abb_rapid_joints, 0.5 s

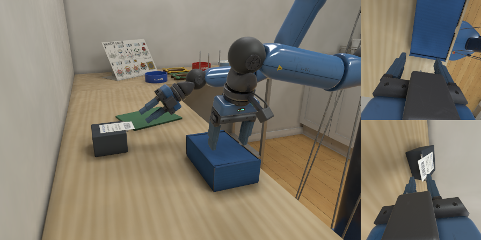R joints 10 18 70 9 -29 -101, 729 -309 106, 85 -7 -51, 51 -4 86, 30. L joints -11 35 68 14 -100 -81, 622 57 141, -2 -25 -97, -100 9 0, 76. Torso joints 818. Base. Camera 972 581 432, -36 -86 -35, -92 39 -1
T_ROB_R: MoveAbsJ [9.7,18.2,69.8,9.3,-29.5,-101.0], vmax, fine, tool0;
T_ROB_R: g_MoveTo 30.5;
T_ROB_L: MoveAbsJ [-10.8,34.7,67.8,14.4,-100.4,-81.2], vmax, fine, tool0;
T_ROB_L: g_MoveTo 75.6;
Set_torso [818.2];
Set_base [0.0,0.0,0.0];

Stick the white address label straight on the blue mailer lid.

T_ROB_R: MoveAbsJ [9.4,27.7,49.4,16.9,-15.9,-108.6], vmax, fine, tool0;
T_ROB_L: MoveAbsJ [-10.8,34.5,68.2,14.4,-100.6,-81.2], vmax, fine, tool0;
Set_base [-0.2,0.1,0.0];
